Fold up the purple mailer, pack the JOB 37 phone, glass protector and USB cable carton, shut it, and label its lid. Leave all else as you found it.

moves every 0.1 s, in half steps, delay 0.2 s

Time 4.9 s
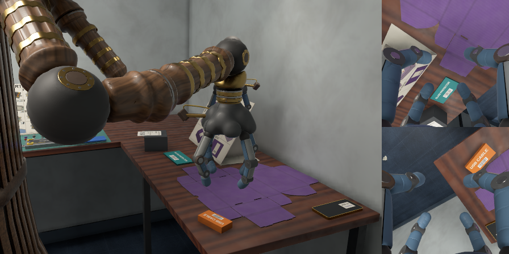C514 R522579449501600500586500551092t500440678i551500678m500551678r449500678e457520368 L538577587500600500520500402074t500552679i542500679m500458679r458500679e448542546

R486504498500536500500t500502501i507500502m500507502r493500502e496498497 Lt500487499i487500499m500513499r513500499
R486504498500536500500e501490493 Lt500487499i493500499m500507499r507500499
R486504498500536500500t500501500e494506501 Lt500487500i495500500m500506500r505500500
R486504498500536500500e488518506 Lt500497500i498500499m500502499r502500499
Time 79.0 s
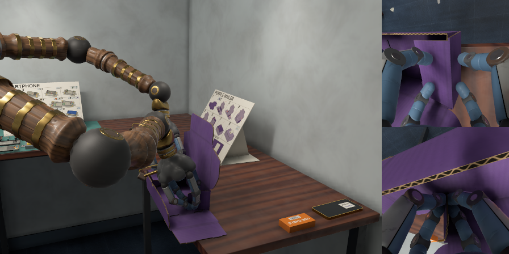C514 R501627501539592499568472568001t500491675i511503677m500512677r490500677e459551399 L478615544512594467413526543067t500543679i543500678m498456679r458500679e385507612

L499520494532492497500m502502500e544452446
L495520496530494502500e546468440
L497514499527496504500i499502500
L497514504520498503500
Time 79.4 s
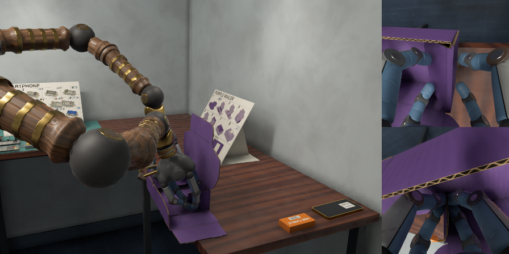C514 R501627501539592499568472568001t500491675i511503677m500512677r490500677e459551399 L478619543517598490411520541066t500543679i543499679m500457679r458500679e394497601

L499506503513500502500
Li499502500
hold
L498502501500500500500
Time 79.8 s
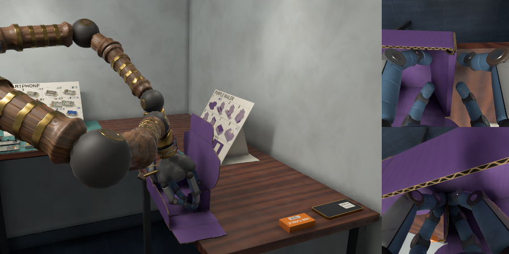C514 R501627501539592500568472568001t500491675i511503677m500512677r490500677e459551399 L478621544515599502410512541066t500543679i543499679m500457679r458500679e397495595

Lt500499500m500503499r502500500
Lt500496500i499501500m500506500r505500500
hold
Lt500496500m500505500r505500500
Lt500496501m500502500r505500500
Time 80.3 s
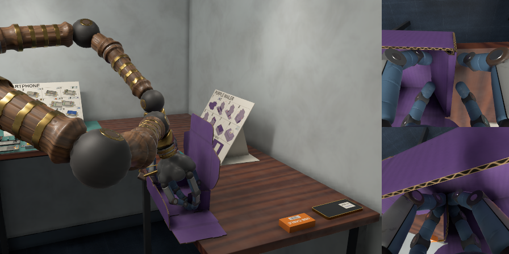C514 R501627501539592500568472568001t500491675i511503677m500512677r490500677e459551399 L478621544515599502410512541060t500540679i543499679m500461679r460500679e397495595

Lt500496500m500501499r505500500
Lt500495500r505500500
Lt500494500r505500500
Lr505500500
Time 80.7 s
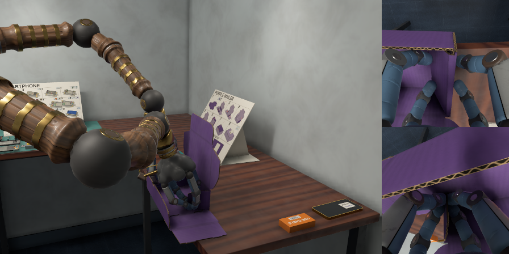C514 R501627501539592500568472568001t500491675i511503677m500512677r490500677e459551399 L478621544515599502410512541053t500535679i543499679m500462679r466500679e397495595

Lt500495500r505500500
Lt500500499r506500500
Lt500495498i492501498m499506498r507500497
Lt500485492i476501490m499522490r521499488
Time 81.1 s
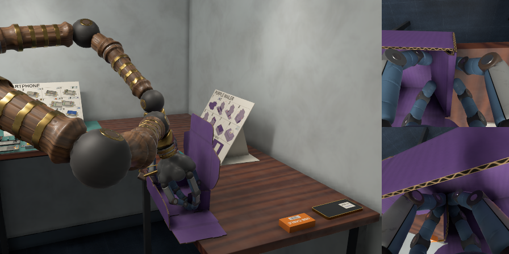C514 R501627501539592500568472568001t500491675i511503677m500512677r490500677e459551399 L478621544515599502410512541048t500530679i543499679m501462679r471500679e397495595

Lt500475487i463501482m499535482r533499479
Lt500475485i468501482m499533481r534498477
Li480504489m496525486r528496481
Li486508493m493520488r526494482
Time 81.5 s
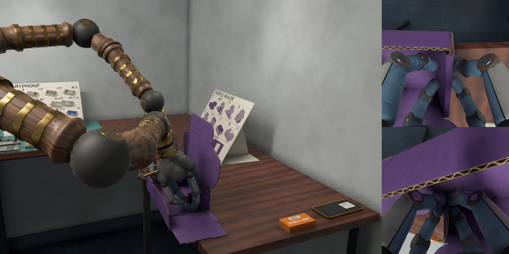C514 R501627501539592499568472568001t500491675i511503677m500512677r490500677e459551399 L477622545515599502410512541028t500524676i525496673m504476673r481504675e397495596

Li491509496m491515491r524493483
R495530498 Li493507497
Lt500487491i495505498m493509494
Lt500486491
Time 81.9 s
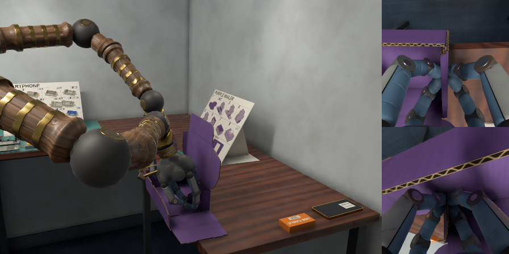C514 R501627501539592499568472568001t500491675i511503677m500512677r490500677e459551399 L477622546514599503410512541011t500516672i517499669m503486669r488504671e397495596

Li496506498m492509494
L503494492
L500492496502500499500i496507498m491509494r521493484
L499494498503500501500
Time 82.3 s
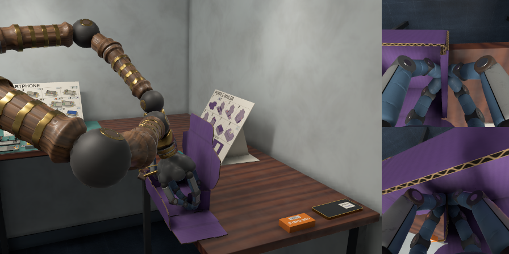C514 R501627501539592499568472568001t500491675i511503677m500512677r490500677e459551399 L477622546514599503410512541011t500516672i517499669m503486669r488504671e397495596

L498498501503500501500
L499504503t500486490i497509498m490509494r522493483
L499508503m489509494
L498510501i497510499
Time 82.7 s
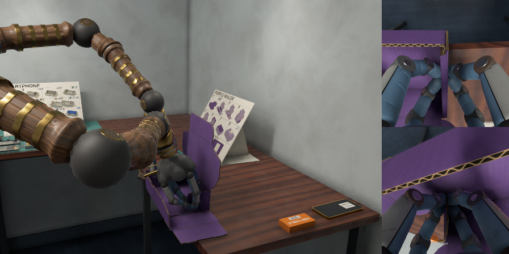C514 R501627501539592500568472568001t500491675i511503677m501512677r490500677e459551399 L477622546514599505410510542011t500515672i517499669m503485669r488503671e398495595

L498516501m488510494
L500520500501500502500m487510494r522493483
L498524501i496510498e508512489
L498524501t500490494i486501491m496514491r518497487e510514488
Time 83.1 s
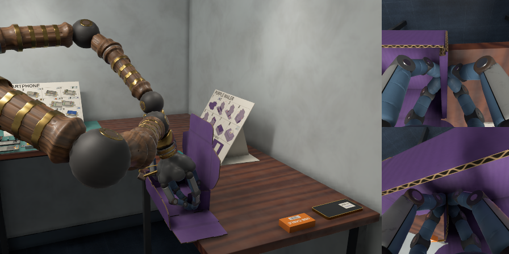C514 R501627501539592499568472568001t500491675i511503677m501512677r490500677e459551399 L477623546514599505410511542010t500514671i518499670m504484669r489503670e398496595

L500522500
L498522501
hold
hold
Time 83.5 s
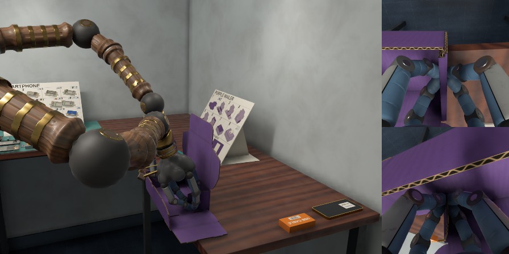C514 R501627501539592499568472568001t500491675i511503677m501512677r490500677e459551399 L477624546514599505410510542009t500513670i517497669m505485668r490504669e398496594

hold
R496524497497498504500 L498512501
R495516496497496504500 L498506501t500493496i491502495m496510494r513497492
R495506494499494503500 L497502499t500498498i497501498m499504498r505499497
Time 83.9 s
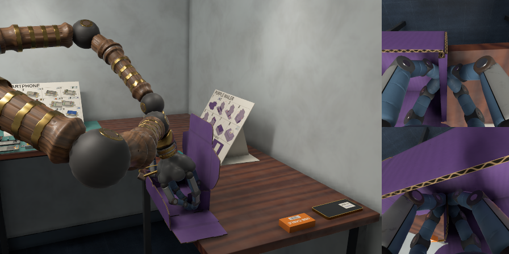C514 R501627501539592499567472569001t500491675i511503677m500512677r490500677e459551399 L477624546514599505410510542009t500513670i517497669m505485668r490504669e398496594

R495496491499492503500t500516490i473498481m500472481r527500481 L497498499t500501500i501500500m500499500r499500500
R496488488499486503500t500506496i490499494m500490494r510500494 L497498499t500501500i501500500
R496484488499482503500t500500499i500501500m500501500r500501500 L496498500t500501500i501500500m499498500r498500500
R497486486498478501500t500500499i500501499m500501500r499501500e501476477 L496496500t500502500i502500500m499497500r498500500
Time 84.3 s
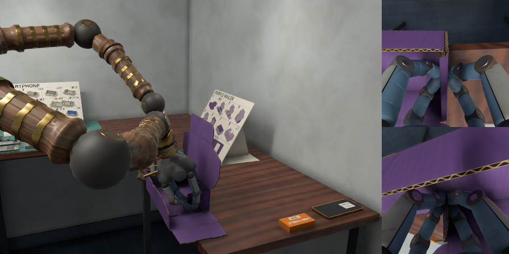C514 R501625500538593502562473574002t500490676i512502678m501512677r489499677e459550396 L477624546513599505410510542012t500516671i519497669m506484668r488504670e398495595

R498490488500476500500t500499499i501500499m499502500r498501500 Lt500509502i508501502m498491503r491499502
R499492489500480500500t500491501i508498500m499507500r491501500 L496492502t500517505i518502507m497483507r483498506
R501496493500486500500t500488502i510498501m499510501r489500501 L496484502t500517506i518503508m496484508r481497507
R498496496500492500500t500489502i509498501m499510501r490500501 L498464501t500511505i512502506m497489506r485498506
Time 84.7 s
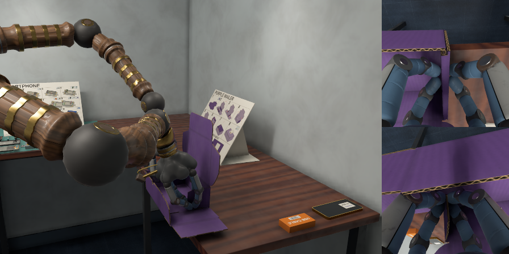C514 R501623497537593507551473582008t500487676i514503678m501515678r486500678e459546391 L477623546513599505410510542024t500522672i524497670m504478670r482503671e398495595

R497492499m500505501 L497448499t500505503i504501503m498494504r491498504e496470500
R497474499500496500500 L500436496t500503502r495499502
R498456496499494498500 L504438487498500505500m499498501r497499501
R499440494501492497500 L514452470497500511500
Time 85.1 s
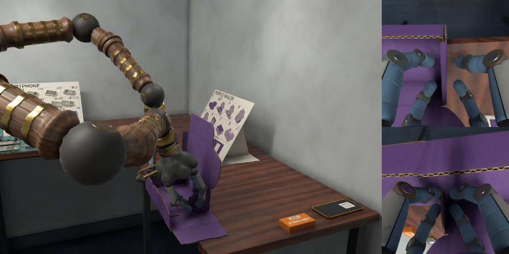C514 R501620497536593510545473585030t500475678i524501678m500525679r476500679e458544388 L477612546514599505410510542054t500537679i538500678m501463678r464500678e396487596

R496430493503490496500t500502500i498499500m500497500r502500500e505462479 L525472453495500516500e532524458
R489432483506490495500t500504500i496499500m500495500r504500500e496464462 L530498441494500514500r499500500e543542444
R475440470511490494500m500495500r504500500 L531520439495500512500i500500501e544550437
R457452452520492494500t500504501i495500500m500494500r505500500 L522536450
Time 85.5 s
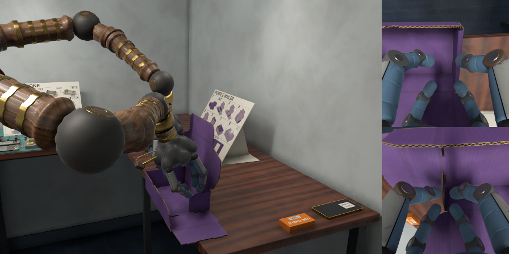C514 R501606495539591514538470587026t500477678i523500679m500522679r477500679e458536381 L482606536503600501409502542055t500538679i538500678m500463679r463500679e401490588

R443466437526494493500t500504501i495500500m500494500r505500500e424522384 L511546469
R433482431530494493500t500504500i495500500m500494500r505500500e411498373 L502554487
R430498430532492497500t500506500i495500500m500494500r505500500e407458373 L499556498
R431522432531492504500t500506500i495500500r505500500e405442383 L497548504
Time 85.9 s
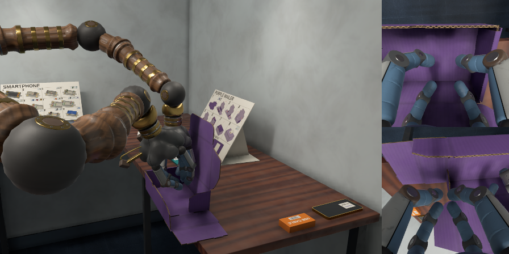C514 R490598482542585533532453582014t500482679i517500679m500516679r482500679e443536357 L486616528500600501409500542056t500538679i538500679m500463679r462500679e406500580

R435540435531492511500t500501500i499500500m500498499r501500500e396468399 L497538504500500500500
R445542445528492510500t500506496i490500495m500490494r510500495e399496422 L499520503
R458536459523492509500t500502500i498500500m500499500r502500500e422498446
R475522477
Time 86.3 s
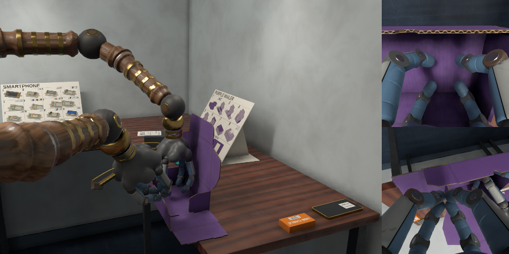C514 R476604470537576553529436571005t500487678i513500678m500511678r487500678e420530334 L486625529500600501409500541056t500538679i538500679m500463679r462500679e407505578

R491506491504498503500
R498500501m500500499 L497500504
Rt500501499
hold
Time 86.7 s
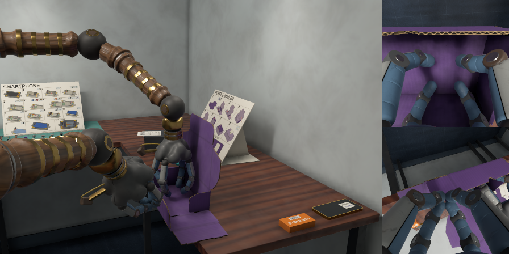C514 R473607467534574558529433568005t500487680i513500680m500512680r487500680e414529331 L486625529500600501409500542056t500538679i538500679m500463679r462500679e407505579

Rm500499500
R496500500
R494502501 L496496500
hold
hold
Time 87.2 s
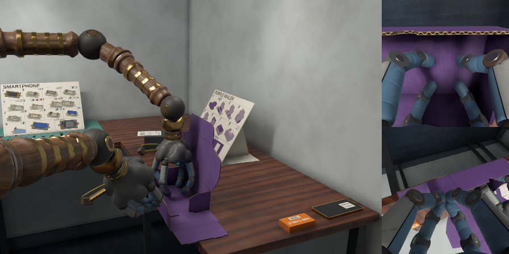C514 R473607466533574558529433568006t500487679i513500680m500513679r487500680e414530331 L486625528500600501409500542056t500538679i538500679m500463679r462500679e407505579

hold
R499512503501500502500 L496504500
R503528505502498504500 L496510500
R506542508502496504500 L495514498500498500500
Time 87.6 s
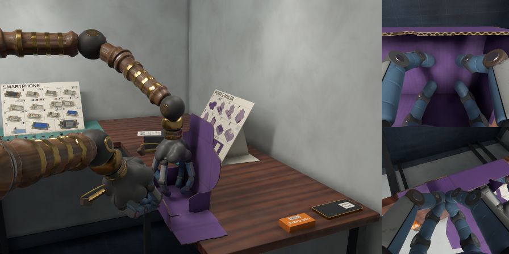C514 R473609467533574558530433568006t500487679i513500680m500513679r487500680e414530331 L485625528500600501409500542056t500538679i538500679m500463679r462500679e407505579

R509548509502496504500 L496514497
R513544511502496504500 L496514497500498500500
R521536514502496504500 L495518498i501500500
R532524517501498506500 L495520498499498498500
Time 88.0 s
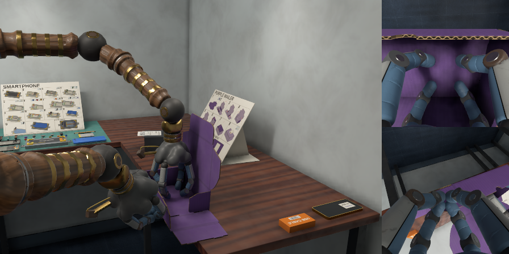C514 R475618469529574561530433568006t500487679i513500680m500512679r487500680e418533334 L485627528500600501409500541055t500538679i537500678m500463678r462500679e407507578

R541512522501498506500 Lt500501500m500499501
R543504523503496510500 Li501500501m500499501
R543500523503494514500
R538496521504494516500e580414558 Lm500500501
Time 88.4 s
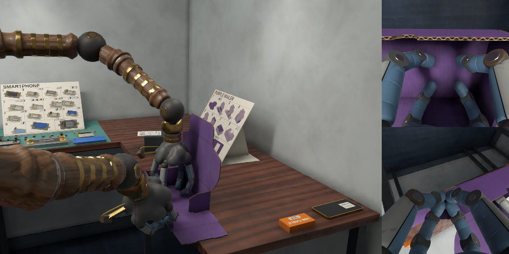C514 R483623473523575563532434568005t500487679i513500680m501512679r487500680e430527341 L485627528500600501408500540055t500538678i537500678m500463678r462500678e407507578

R529496521504494516500e556446547 Lt500496499i494499498m500506498r507500498
R524496519501494515500m499500499 Lt500491497i488499495m500512495r513500495
R521496523503494519500 L495518498t500489496i484499494m500516494r516500494
R518498534502492526500e518556531 Li490500496m500510496r510500496
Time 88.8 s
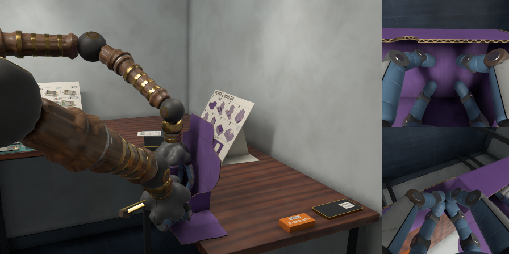C514 R490622477511575565536436568005t500487679i513500680m500512679r487500680e443516351 L485627528500600501408499540048t500536677i532500676m500468676r468500676e407507578

R513498543500488530500e529556548 Lt500506504i511500505m500489505r489500505
R508496550496486531500e539546563 Lt500511506m500485506
R499498550494488532500e544532572 Lt500513506
R490498550492488531500i499501499e548518579 Lt500512505i509500503m500489503r490500503
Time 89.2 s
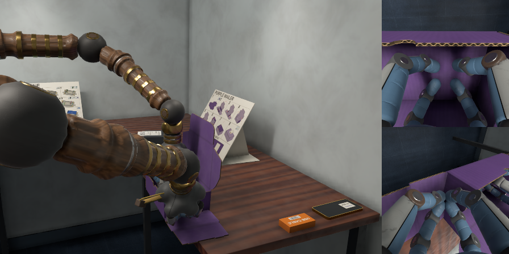C514 R493622485489575565544445571005t500487679i513499679m500512678r487500680e448526360 L485627528500600501408499540042t500532676i531500676m500470676r470500676e408508578

R484498551489488531500 Lt500512505i509500503m500490503r491499503
R476500549485488528500m500499500 Lt500513505i509499504r491499503
R471500540482488525500 Lt500513505i509499504m500492504r491499503
R469498532482490523500m500499500 Lt500514504i509499503m500492503
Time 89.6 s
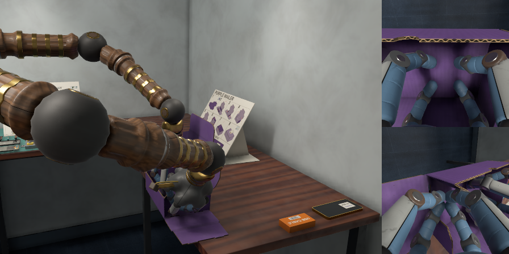C514 R491622495468574559548459578006t500487679i512500679m500512679r487500680e456529372 L486627528500600501408500540050t500534677i535501677m500464677r465501678e408507578

R474498523485492519500e525494561 Lt500514504i509499503m500493503r492499502
R482500514490494512500 Lt500513504i509499503r493499502
R489500508494498505500 Lt500512504
hold
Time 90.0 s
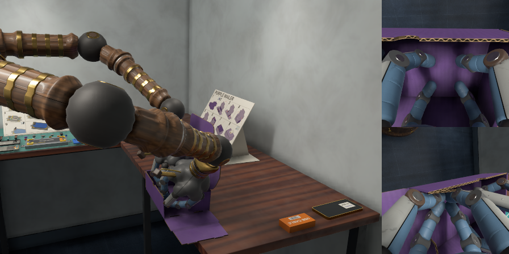C514 R484622501451574547547477585006t500488679i513500679m500513679r487500680e464528389 L486627528500600500408500540056t500538678i538500678m500462679r461500679e407507578

hold
Ri499500500 Lr496500502
hold
R496496500501500497500 Lr497500502
R498486496505502493500t500501499
R503474492508506489500t500496499i504500499m500504499r497500499 L492522502r497500502
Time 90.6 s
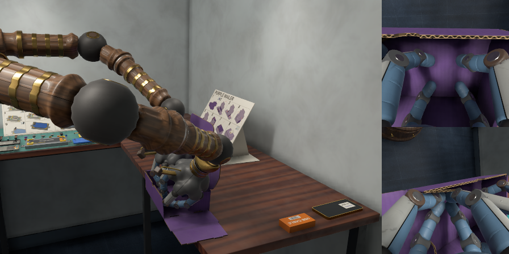C514 R484622501451574545547479586006t500488679i513500679m500513679r487500680e464527390 L486626528500600500408500540058t500539679i539500679m500462679r460500679e407507578

R506464486511508486500t500489499i509500499m500509499r491500499
R508458485512510480500t500483501i515500500m500514500r486500500e478476440 L492524502r498500501
R505454484512512476500t500479500i522499500m500517501r482500500e475462434 Lt500509503m499495502
R501450481512512471500t500475500i520500501m500518501r482500501e471456432
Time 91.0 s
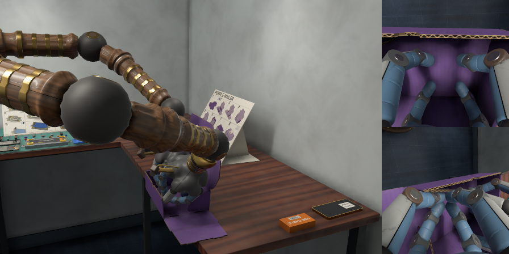C514 R485616499459575552548469582016t500482677i517500678m500518678r482500678e460523379 L486626528501600500408500540058t500539679i539500679m500461679r461500679e407507578

R498450479508512469500t500479499i512500500r488500500e471442436 Li505498503
R495456473505512466500t500485499 Lt500508503r499500501
R492466468499512467500t500494500i501500500
R491476466491512471500t500506502 Lt500507503
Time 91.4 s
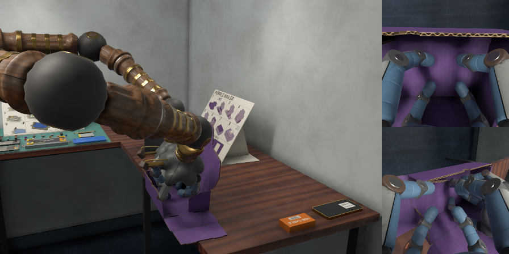C514 R486606495482578560545453575062t500455677i538500678m500536679r464500679e454509365 L486626528500600500408500540058t500539679i539500679m500461679r460500679e407507578

R488484468488510472500t500510502e492408502 Lm499496502r500500501
R488490468487510475500e492424506 Li505498502
R488494468486510478500t500504500e494440510 Lt500506502m499496501r500501501
R485494472487508480500t500502500e488484486 Lm499497501
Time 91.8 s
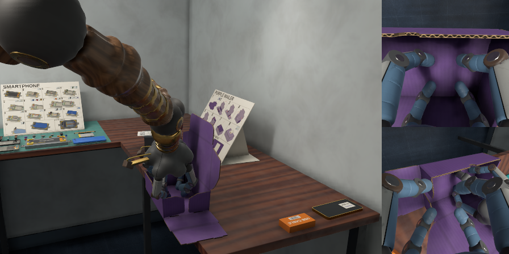C514 R485601487505583555540447575059t500459679i538500679m500538679r463500679e451487364 L486626528500600500408500540059t500539679i539500679m500461679r460500679e407507578

R487494471487508480500e482532465 Li504498502r501501500
R487494466484510474500e481546458 Lt500505502
R488494464483512471500
R491500457484512470500 Lr502501500
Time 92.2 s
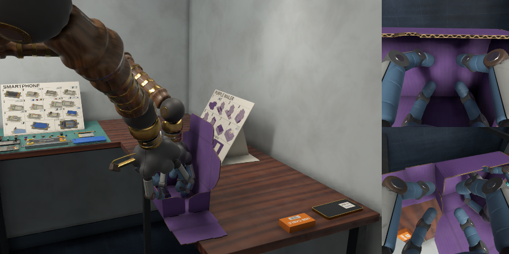C514 R483600479523586546537449578056t500462679i538500679m500538679r463500679e447490357 L486626528500600500408500540059t500539679i539500679m500461679r461500679e407507578

R495510451486510469500 Lm499498501
R503528440488508468500 Lt500504501
R510544429491506469500e460576453 Li503498501e502518495
R515556420492504468500e445580445 Lm499498500r503501499
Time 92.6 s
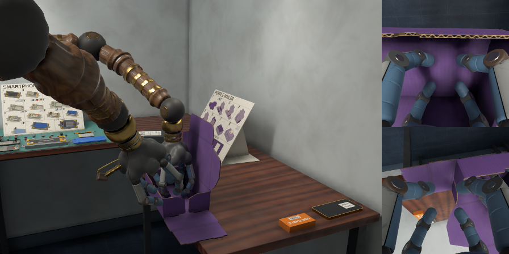C514 R482601469545582534531449580056t500462679i538500679m500538679r463500679e442502349 L486626528500600500408500540059t500539679i539500679m500461679r461500679e408507578

R516564422491504469500 Lt500503501m499498500
R515572438488502472500 Lm499499500
R512576458483502475500 Lr502501500
R508572480480500483500 Lt500503501m499500501
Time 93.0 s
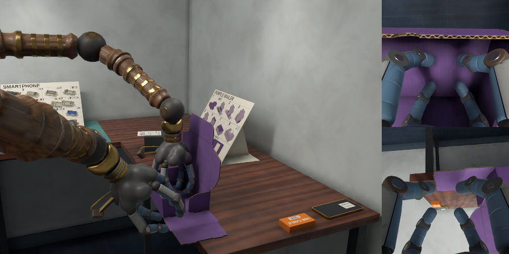C514 R487613452564571527522448583056t500462679i538500679m500538679r463500679e430520339 L485627528500600500408500540059t500539679i539500679m500460679r462500679e407508578

R504560498481500490500e524550533 Li502499502
R502536504488500495500
Lt500502502m499501501
Lr500500501
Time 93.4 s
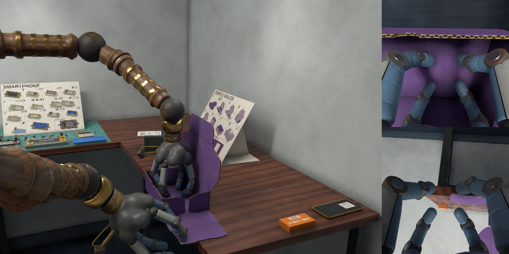C514 R489627448572566519516457589056t500462679i538500679m500538679r463500679e431532343 L486627528500600500408501540059t500539679i539500679m500461679r463501679e407508578

hold
Lt500501501r499500500
Li502499501
R501500502 Lm499502500
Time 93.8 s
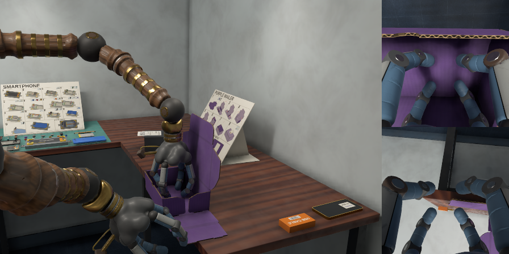C514 R489628448572566518516458589056t500462679i538500679m500538679r463500679e431532343 L485626528500600500408500540058t500539679i539500679m500461679r463501679e407508578

R501500502 Li501499501
R501500502 Lr499499500
hold
Lt500500501
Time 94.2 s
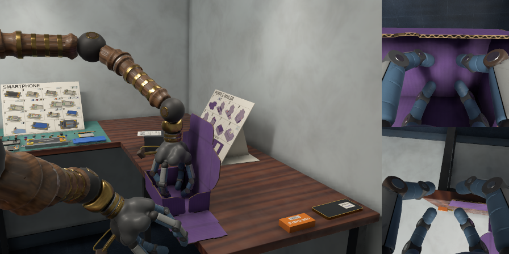C514 R489628448572567518516458589056t500462679i538500679m500538679r463500679e432532344 L485626528500600500408500540058t500539679i539500679m500461679r462500679e407508578

Lm499503500
R505500504
R516500510
R530498514
R540498515499502498500 Lt500501500m500502500
R540498515500502500500 Li500500501
